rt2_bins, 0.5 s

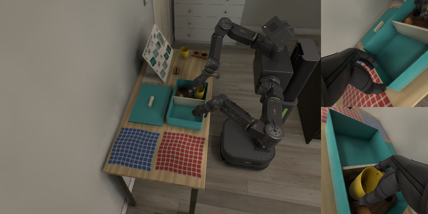R 470 106 117, 0 0 -100, 79 61 0, 65, tips 13 -1 105, 19 80 107, 5 75 105, -8 35 47, -18 35 43. L 442 341 146, 0 0 -100, -99 14 0, 44, tips 13 -11 105, 20 -68 105, 6 -68 105, -9 -34 55, -18 -33 49. Base. Camera 436 1162 1229, 19 -61 -77, -98 -20 -7

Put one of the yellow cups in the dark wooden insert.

0 128 130 112 132 127 128 95 128 128 128 128 128 128 128 128 128 128 128 128 128 128 128 128 128 128 128 128 128 115 128 128 128 128 128 128 128 128 128 128 128 128 128 128 128 128 128 128
